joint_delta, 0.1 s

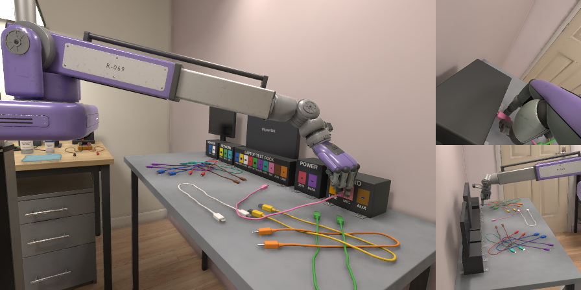R joints 19 80 231 -32 -57 78, 782 -320 56, 18 6 -98, 15 -99 -3, 0, tips 15 39 122, 16 60 122, 7 33 70, -8 29 64, -17 31 57. Torso joints 682. Base. Camera 262 -756 248, 35 93 -14, 94 -34 5

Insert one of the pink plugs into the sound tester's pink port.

R496500505500495505501t503518492i503481494m500500500r499500499l501500500 B500500500
